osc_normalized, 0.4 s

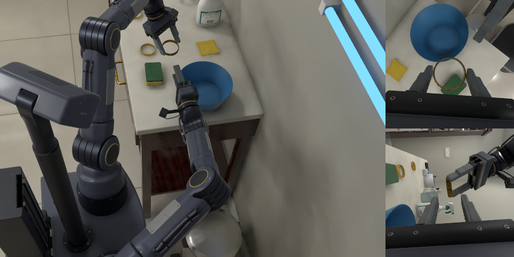R 359 464 205, -9 99 11, -3 -12 99, 42. L 355 572 228, 33 -27 -91, -81 -57 -13, 63. Camera 96 -532 1400, 19 53 -83, 97 -22 8

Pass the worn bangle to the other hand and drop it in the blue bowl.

[-0.010, 0.117, 0.002, 0.017, -0.021, -0.006, 0.24, -0.016, -0.038, 0.003, 0.003, 0.011, -0.061, 0.05]
